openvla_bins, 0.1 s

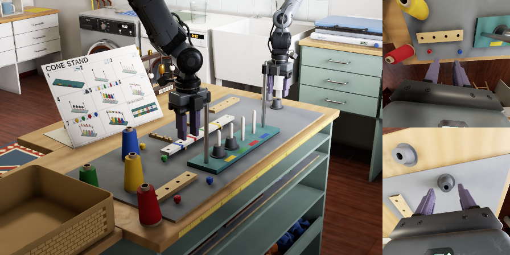R 345 -144 2125, 0 93 37, 81 22 -54, 56. L -8 15 1451, 1 93 38, 77 -25 59, 33. Base. Camera 742, -1 -93 -37

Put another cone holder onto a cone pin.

128 130 129 128 128 128 153 128 128 128 128 128 128 90 128 128 128
